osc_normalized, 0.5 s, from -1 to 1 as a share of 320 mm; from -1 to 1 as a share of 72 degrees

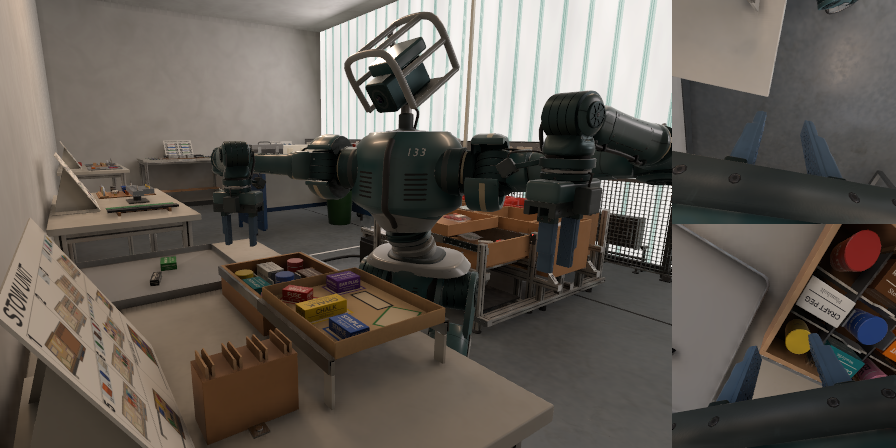R 325 -309 915, 0 0 -100, -25 97 1, 54. L 401 371 984, 0 0 -100, -88 48 0, 40. Base. Camera 1072 376 1169, -85 -48 -21, -49 87 -1

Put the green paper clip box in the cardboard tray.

[-0.061, -0.452, -0.030, -0.002, -0.002, 0.286, -0.04, 0.000, 0.000, 0.000, 0.000, 0.000, 0.000, 0.27, 0.000, 0.000, 0.000]
